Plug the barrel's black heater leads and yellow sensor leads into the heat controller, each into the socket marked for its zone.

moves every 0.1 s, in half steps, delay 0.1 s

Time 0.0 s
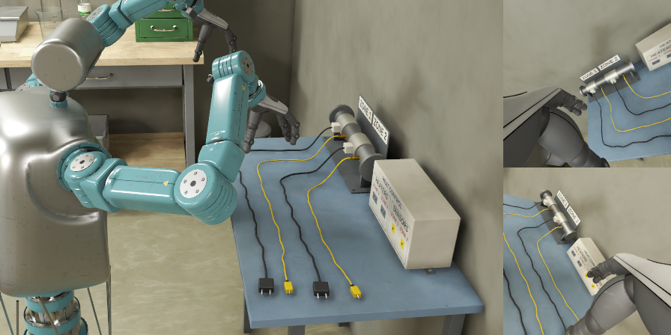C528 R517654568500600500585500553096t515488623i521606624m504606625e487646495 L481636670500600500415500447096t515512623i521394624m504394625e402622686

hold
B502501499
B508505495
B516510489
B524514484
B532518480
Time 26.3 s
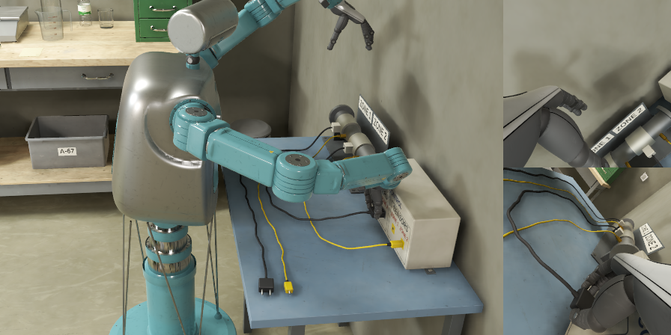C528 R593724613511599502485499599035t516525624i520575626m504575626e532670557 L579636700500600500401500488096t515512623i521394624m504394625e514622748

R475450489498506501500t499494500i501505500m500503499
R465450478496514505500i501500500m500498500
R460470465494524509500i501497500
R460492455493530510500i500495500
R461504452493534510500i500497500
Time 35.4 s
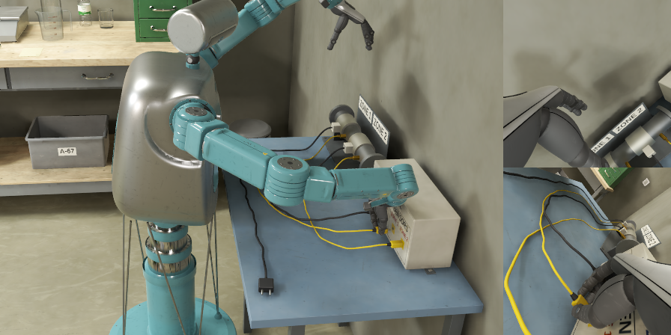C528 R593725593512599503482499598013t516531624i521559625m503558626e527669551 L579636700500600500401500488096t515512623i521394624m504394625e514622748

R506500501501494502500
R508500501500494500500
R511500502e511492512
R512498504t500519494
R508498501
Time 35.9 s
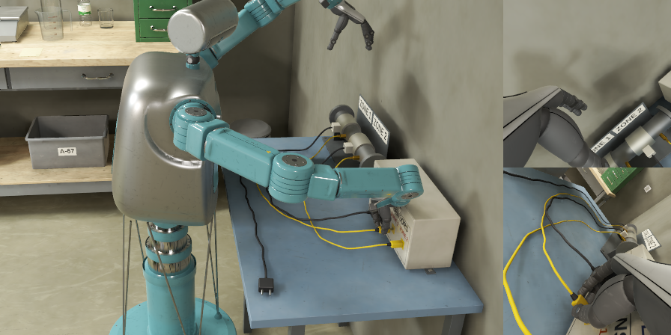C528 R595725593512599505478498597013t516531624i521559625m503558626e530669554 L579636700500600500401500488096t515512623i521394624m504394625e514622748

hold
hold
R509500499t500524491i500485494m501490495
R515500497t502538481i499476488m501485492
R520502498t504546473i498470483m501481489
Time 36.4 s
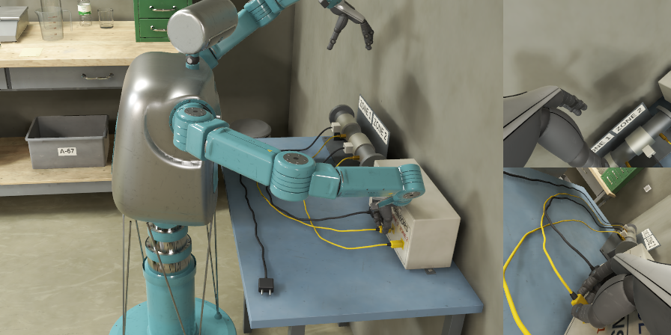C528 R596724593511599505478498597012t516532624i522559625m504558626e531668555 L579636700500600500401500488096t515512623i521394624m504394625e514622748

R522502497m502481489
R524502495t504546473i498469483m501480489
R521504495
R520502493t505545472i498468482m501481490
hold
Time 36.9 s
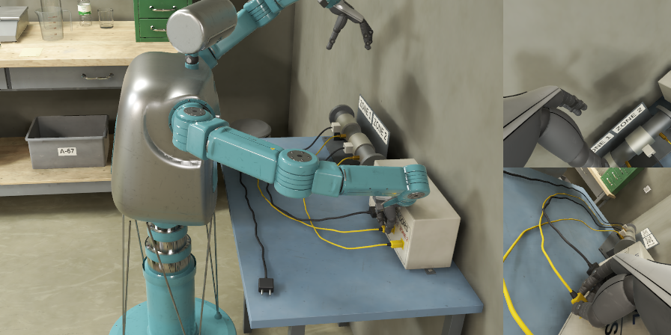C528 R598724593510599505477498597011t518534624i521560625m503559626e534669559 L578636700500600500401500488096t515512623i521394624m504394625e514622748

hold
hold
R509502496
R502502499
R497502500
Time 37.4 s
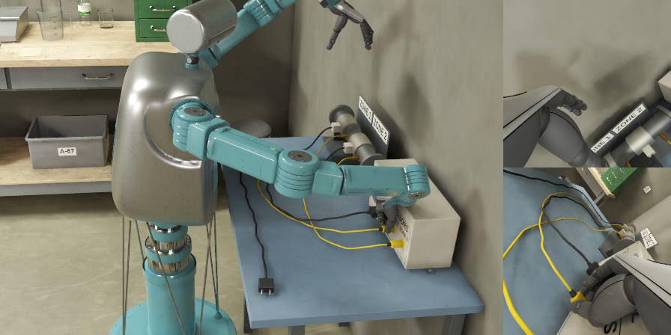C528 R598724593511599505477498597011t520534623i521560625m507559626e534669559 L579636700500600500401500488096t515512623i521394624m504394625e514622748

R494502499
R496502501
R496502501
hold
hold
R497502500t502525490i499482493m499490496
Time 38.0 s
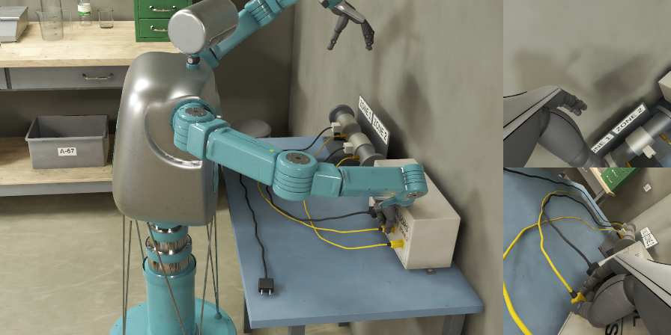C528 R598724593512599505478498598011t518534623i521560625m506559626e532669556 L579636700500600500401500488096t515512623i521394624m504394625e515622748

Rt501500500i500499500m500499500
R500502500t500499500i500501500m500501500
Rt500499500i500502500m501502500
Rt500500499m501502499
R497498500t500499500i500502500m500502500
R493482500t499493500i500509500m499509500
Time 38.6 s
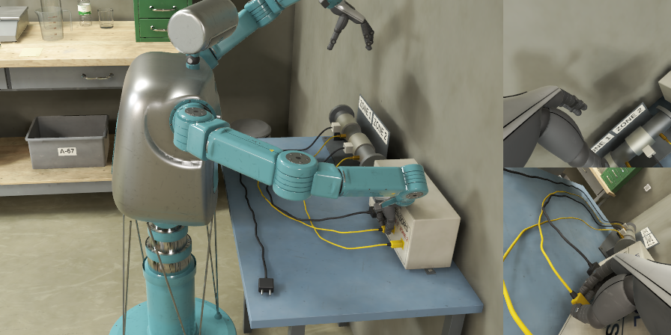C528 R598724593512599504478498597017t518531624i520563626m507562626e532669557 L579636700500600500401500488096t515512623i521394624m504394625e514622748

R486464498500502500500t498486500i501514499m499513499
R471450491498508501500t498487500m498513499
R461448483498514504500t498492500i500506500
R454468476496524508500t499498500m499503500
R451492473493530510500e449484453
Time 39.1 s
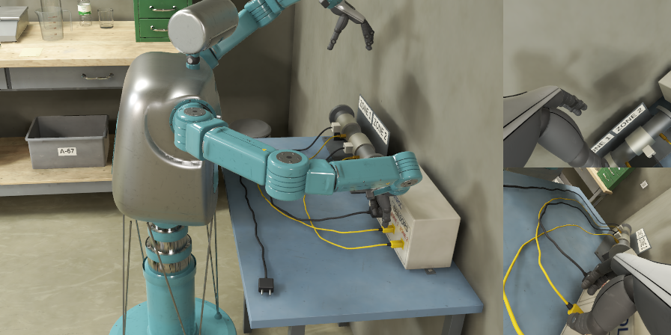C528 R592715591511599503483499599045t516517624i521576625m505576625e526665549 L579636700500600500401500488096t515512623i521394624m504394625e514622748

R452504470491534511500
R452504468493536510500
R452506468493536510500
R452506468493534510500
R452504470493534510500
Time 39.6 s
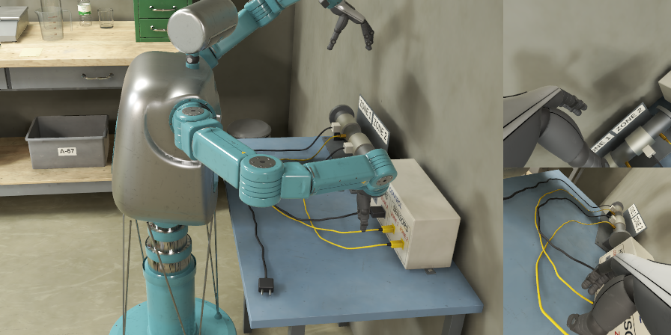C528 R580714583502600494512506599045t515517624i521577625m505577625e512662537 L579636700500600500401500488096t515512623i521394624m504394625e514622748

R452504470493534510500
R452504468493534510500
R452506468493536510500
R452506468493536510500
R452504468493536510500
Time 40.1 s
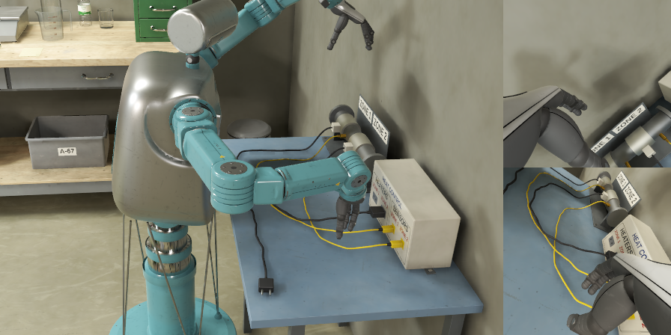C528 R565716574489599488545516588045t515517624i521577625m505577625e497662530 L579636700500600500401500488096t515512623i521394624m504394625e514622748

R450504467493536507500
R448504466493536505500
R447506464496536501500
R444506463497536500500e423508491
R443506462498536497500e414514497
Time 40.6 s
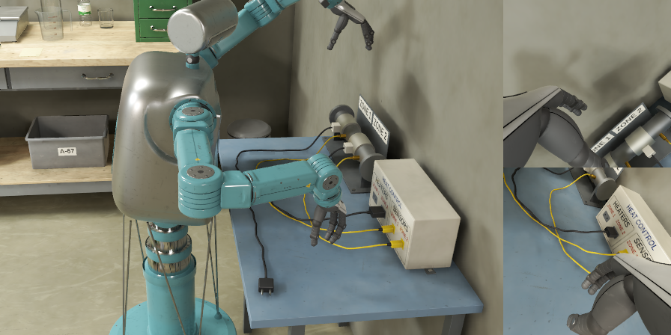C528 R551717565480597488570523567045t516517624i521577625m505577625e479663526 L579636700500600500401500488096t515512623i521394624m504394625e514622748

R444504463498534494500
R444504463499534491500
R444504463497534490500
R446506465499534488500
R447508467498534487500e404510531
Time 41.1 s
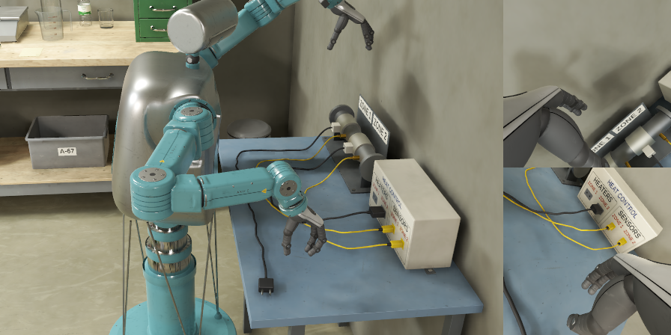C528 R536718555483598492590519540045t515517624i521577625m505577625e454665528 L579636700500600500401500488096t515512623i521394624m504394625e514622748

R448510468494530485500e405516538
R449512470493528483500
R455514475493524483500
R463512479492520486500
R474510484495514489500
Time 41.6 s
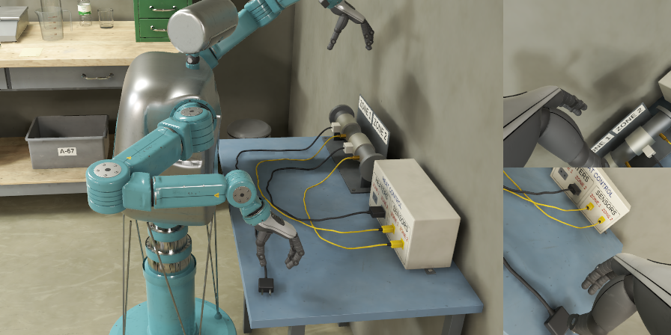C528 R523721546496600491599505513045t515517624i521577625m505577625e430668539 L579636700500600500401500488096t515512623i521394624m504394625e514622748

R483508490497510492500
R492504496
R497502500499502498500
hold
hold
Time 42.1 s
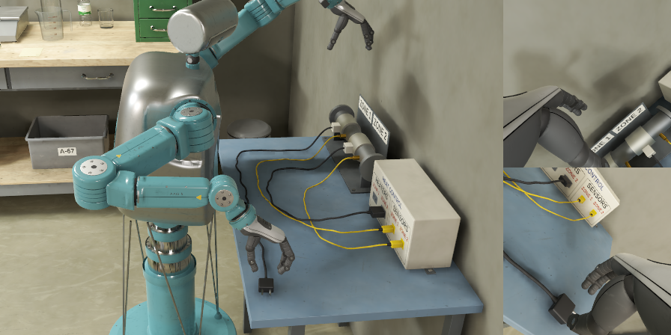C528 R519723544501599488600499505045t515517624i521577625m505577625e423670544 L579636700500600500401500488096t515512623i521394624m504394625e514622748

R501512504500502500500e503496498
R501528509500506500500e505488494
R500540510500508500500e509486491
R500542510500506500500e510492490
R500536507e510494490
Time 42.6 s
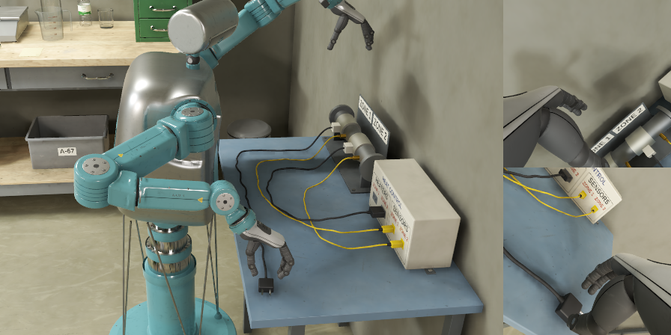C528 R519728545501599488600499501045t515517624i521577625m505577625e424668543 L579636700500600500401500488096t515512623i521394624m504394625e514622748

R500528503e513498494
R500514500
hold
hold
R500500500
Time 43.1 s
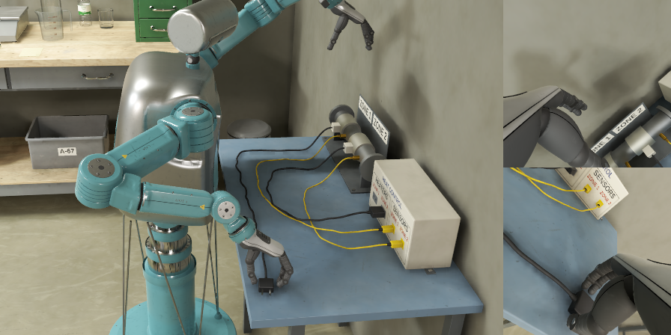C528 R519734546501599488600499500045t515517624i521577625m505577625e425667542 L579636700500600500401500488096t515512623i521394624m504394625e514622748

Rt500503500i500497500m500498500
R500502500t500505500i500495500m500495500e503494498
R500504500i500495500e502490496
Rt500504500i500495500m499495500e505492497
Rt499503500i500495500m499495500
Rt499498500i501500500m500495500
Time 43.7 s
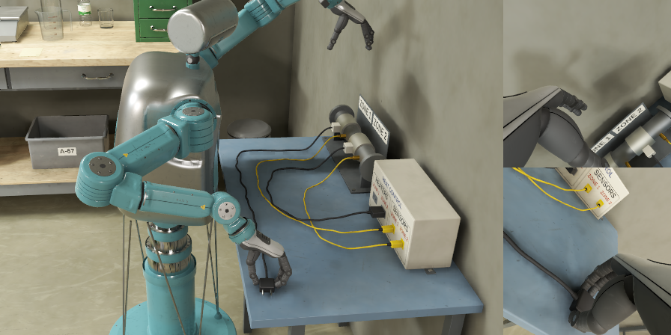C528 R519735546501599488600499500034t516522624i521571626m504571625e426666541 L579636700500600500401500488096t515512623i521394624m504394625e514622748

Rt500503500i500497500m500499500
Rt501516497i500490498m500497499
R500498500t502527493i499484495m500494497
R501488502503498505500t503528491i499482494m500492497e515472490
R505476504505494511500t503528491i499480494m501490497
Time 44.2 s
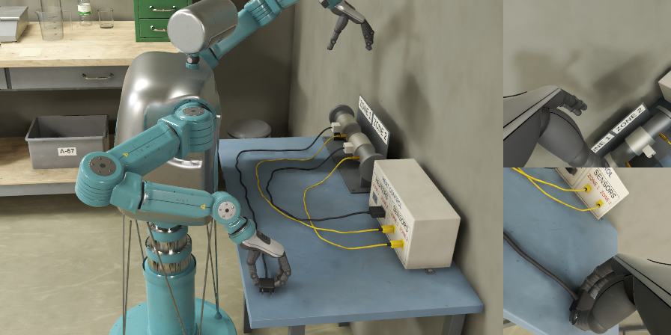C528 R519734546501599488600499500031t515523624i521569625m504569625e426666541 L579636700500600500401500488096t515512623i521394624m504394625e514622748

R510464507509492516500t503528491
R515454514512488521500
R523452525511482522500m500490497
R531458540510476520500
R538472554507470517500
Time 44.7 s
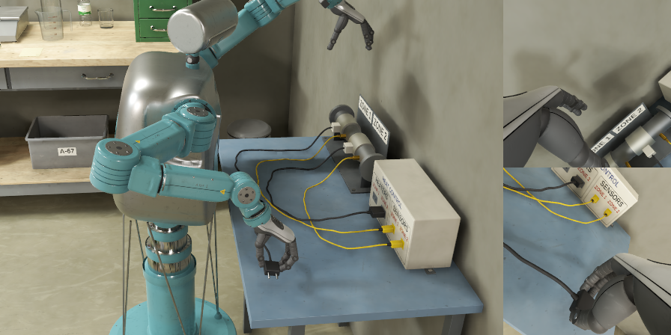C528 R523724551485599495598516512030t515524624i520568626m504569625e436654535 L579636700500600500401500488096t515512623i521394624m504394625e514622748

R542484563505466514500
R546494568503466508500e591522472
R547496570502466506500
R547496570501464504500
R544498569502464503500
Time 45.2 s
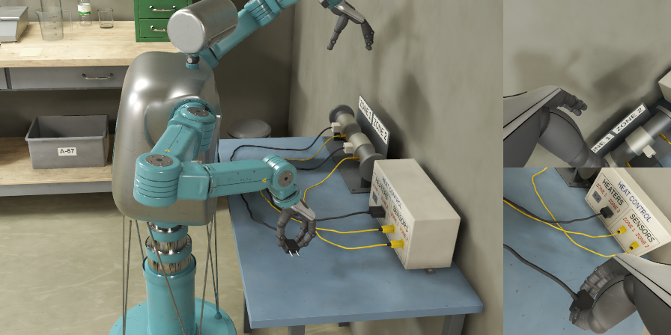C528 R534720568476597492587525543030t515524624i520568626m504569625e460657527 L579636700500600500401500488096t515512623i521394624m504394625e514622748

R544498569504466502500
R544496569504466499500
R543496567503464498500
R542496566504464495500
R541496564504466492500
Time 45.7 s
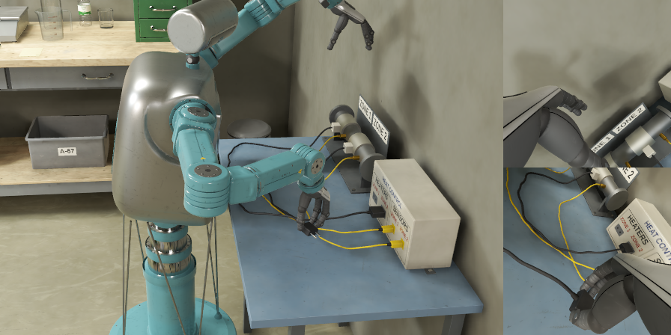C528 R546719587480597487568523570030t515524624i520568626m504569625e485662527 L579636700500600500401500488096t515512623i521394624m504394625e514622748

R540498563506466491500
R539498561506466491500
R537496559507466490500
R536496558507466490500
R536498558507468490500e556506531
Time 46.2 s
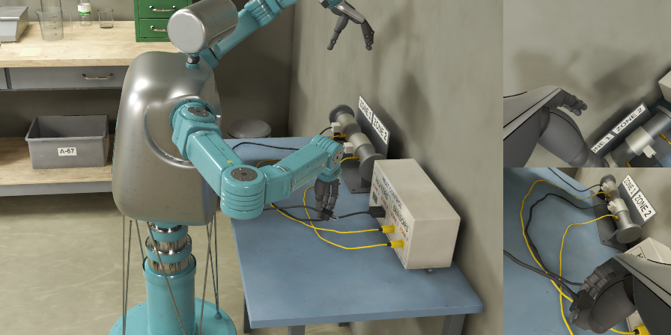C528 R557718603492599488544514589030t515524624i520568626m504569625e503667533 L579636700500600500401500488096t515512623i521394624m504394625e514622748

R537498559507468490500
R536496558506466488500
R536496558505466489500
R538498557506466491500
R541502557506466491500
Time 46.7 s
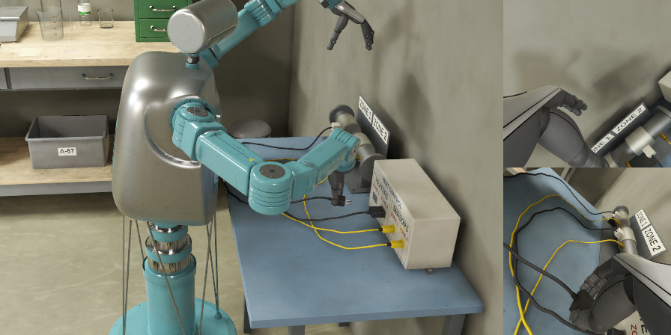C528 R568718619504600493515507599030t515524624i520568626m504569625e518669542 L579636700500600500401500488096t515512623i521394624m504394625e514622748

R544506552506468491500
R548518540507474493500
R549530527508478494500
R542530514507484495500
R532524507502492496500
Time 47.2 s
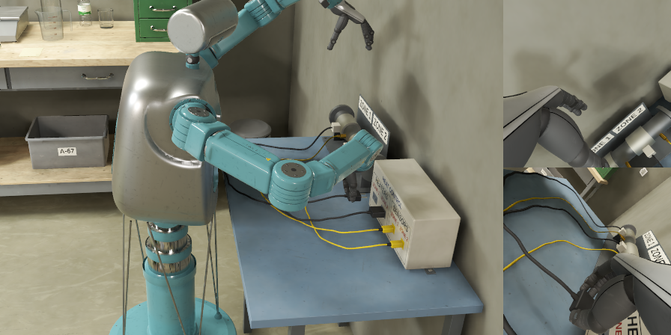C528 R580722631511599501489500599030t515524624i520568626m504569625e530674555 L579636700500600500401500488096t515512623i521394624m504394625e514622748

R516514501500496497500
hold
hold
hold
hold
R510498503500500503500
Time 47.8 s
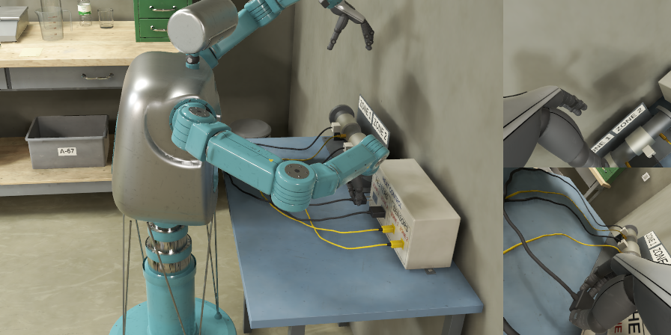C528 R583725631512599502486500599030t515524624i520568626m504569625e532677558 L579636700500600500401500488096t515512623i521394624m504394625e514622748

R516498506
R518498504500498503500
R517498503
R517498503
R514500502
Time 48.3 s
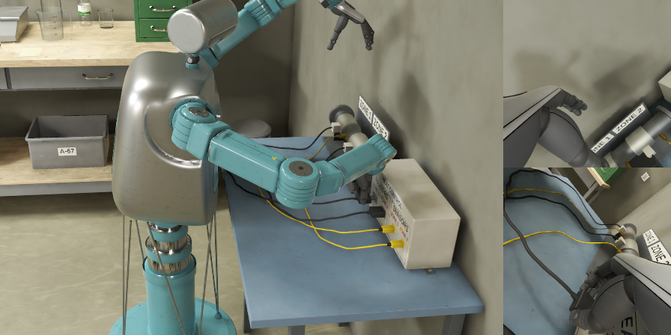C528 R587724632510599502485499599030t516524624i520568626m504569625e534677562 L579636700500600500401500488096t515512623i521394624m504394625e514622748

R512500499
R509500499e503492500
Rt499528491m500491497
hold
R509500499t500533488i500477492m500489496
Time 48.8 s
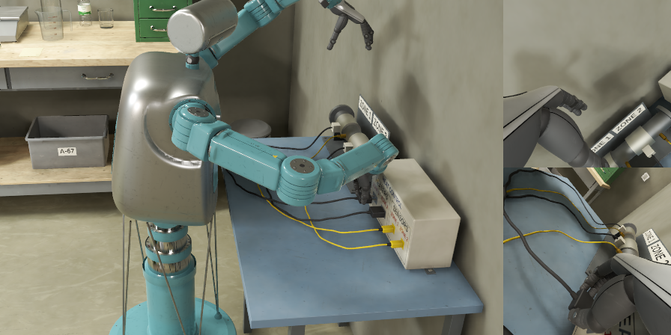C528 R588724632510600502485500599030t518524624i521569626m504569625e535676563 L579636700500600500401500488096t515512623i521394624m504394625e514622748

R513500498t502546478i499468486m501484494
R518500497t502548476i499467485m501484493
R522500497t503549475i497465485m500482493
R519500496
R524500495
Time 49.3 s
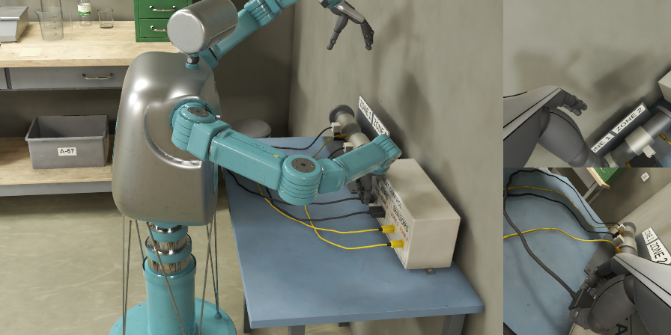C528 R589724632509600502485499599029t517525624i521569626m504569625e536676564 L579636700500600500401500488096t515512623i521394624m504394625e514622748

R528500495
R531500492
R533500491t503548475i498464484
hold
R524500493
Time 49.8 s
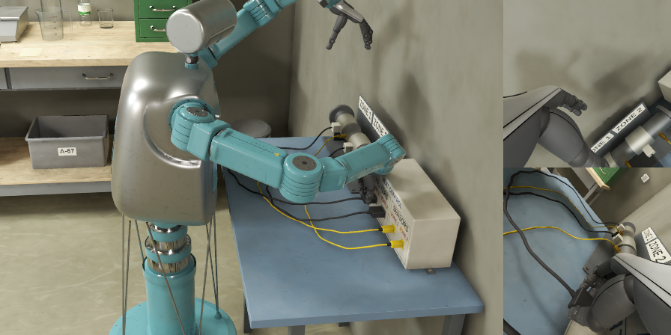C528 R591724632508600502483499599029t519526624i522570626m503569626e537676567 L578636700500600500401500488096t515512623i521394624m504394625e514622748

hold
hold
R515500494
R507500495
R499500498
R494500499
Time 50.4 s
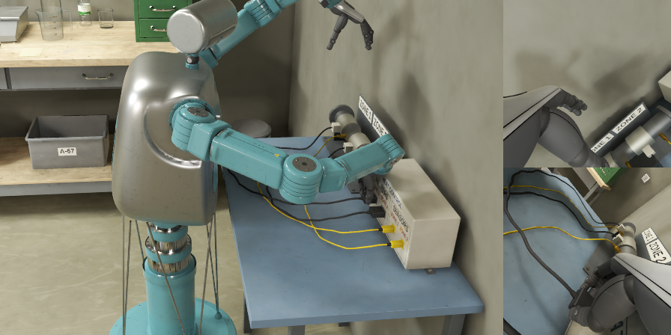C528 R591724632510600502484499599029t518526624i520569626m503569626e537676566 L579636700500600500401500488096t515512623i521394624m504394625e515622748

hold
R497500500
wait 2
R500500500t503527491i500481494m501490497
Rt501500500i500499500m500499500
Rt500499500i500501500m500501500
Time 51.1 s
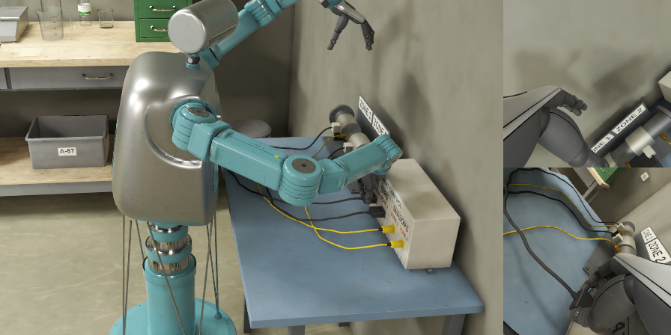C528 R590724632510599502485499599030t516525624i520569626m502570626e536676564 L579636700500600500401500488096t515512623i521394624m504394625e514622748

Rt500499500i500502500m500501500
Rt500499500i500502500m500502500
R500498500t500499500i500502500m500502500
R497482500t500493499i500507499m501508499
R489462498t500491500i501508499m501509499
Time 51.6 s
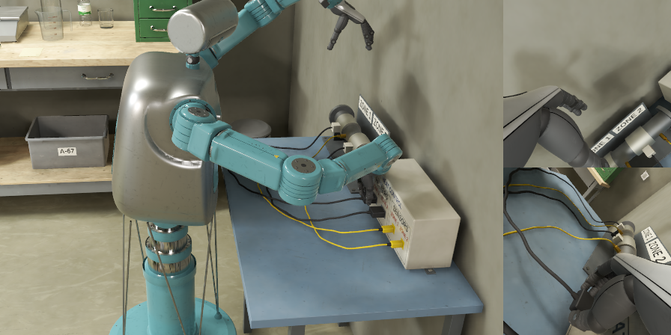C528 R590724632510599502486500599036t516522624i520573626m502573626e536676564 L579636700500600500401500488096t515512623i521394624m504394625e514622748

R476444497t500493500i501505499m501506499
R462434498m501501500e486466470
R441432500t499500500
R424440500
R424452500
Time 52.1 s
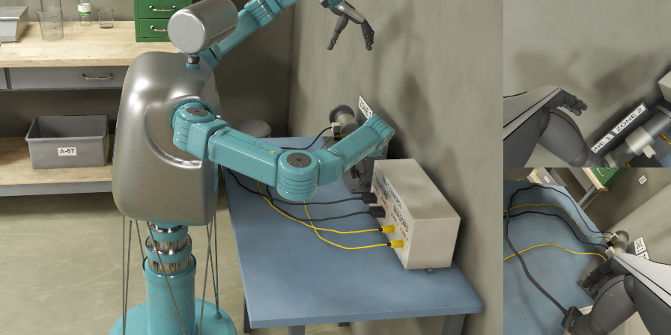C528 R582710632511599502486500599051t516514624i521579625m504580625e533669558 L579636700500600500401500488096t515512623i521394624m504394625e514622748

R433462499
R448470500
R463480499
R481490501
hold
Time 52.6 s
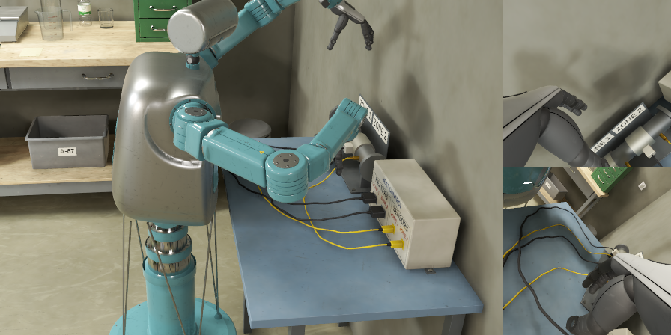C528 R566700632511599502486500599050t515514624i521579625m504580625e527666550 L579636700500600500401500488096t515512623i521394624m504394625e514622748

R500500500
hold
hold
hold
hold
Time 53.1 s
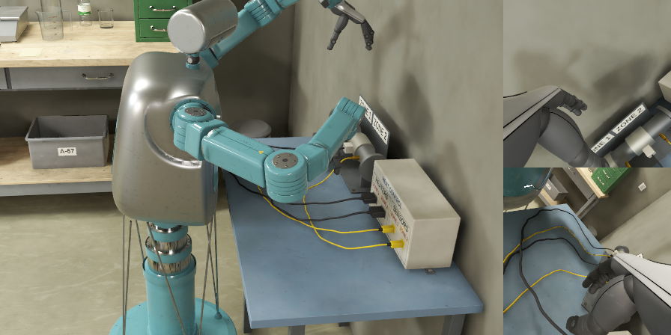C528 R565699632510599502486500599050t515514624i521579625m504580625e527666550 L579636700500600500401500488096t515512623i521394624m504394625e514622748

hold
hold
hold
hold
hold
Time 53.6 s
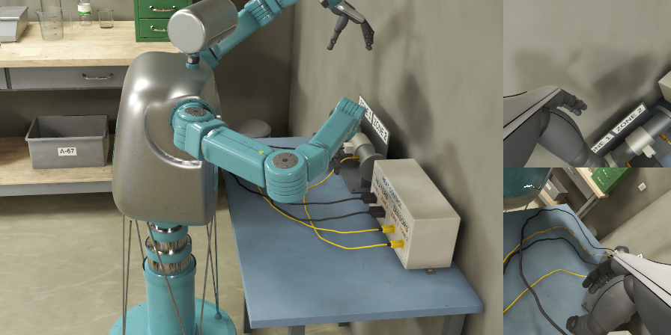C528 R565699632510599502486500599050t515514624i521579625m504580625e527666550 L579636700500600500401500488096t515512623i521394624m504394625e514622748

done
